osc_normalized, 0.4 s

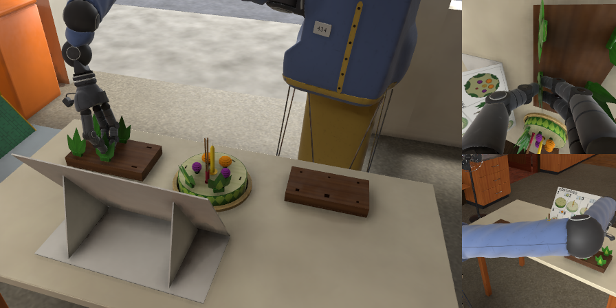R 862 -416 880, 20 37 -91, -92 -24 -30, 0, tips 0 -10 176, 15 11 178, -15 12 177. Base. Camera 1451 359 1542, -69 -41 -60, -52 85 2

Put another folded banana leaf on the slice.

[0.005, -0.003, 0.124, 0.000, 0.000, 0.000, 1.00, 0.000, 0.000, 0.000, 0.000, -0.008, -0.002, 0.000, 0.000, 0.000, 0.000, 0.000, 0.000]
